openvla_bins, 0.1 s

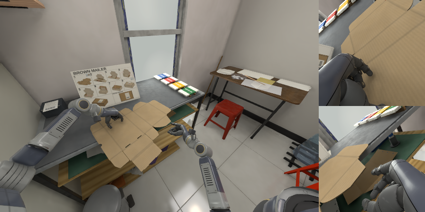R 72 157 694, -86 8 50, 37 -57 73, 32, tips 15 30 125, 21 102 125, 4 51 125, -12 51 121, -28 53 109. L -277 111 683, 3 77 64, -71 47 -53, 41, tips 16 -8 125, 15 -85 126, 6 -44 74, -10 -40 66, -21 -39 60. Base. Camera 1353, 0 -79 -62

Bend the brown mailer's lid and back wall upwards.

120 123 134 128 128 128 73 128 129 128 128 128 128 128 128 128 128 128 128 128 128 128 128 128 128 128 128 128 99 128 128 128 128 128 128 128 128 128 128 128 128 128 128 128 128 128 128
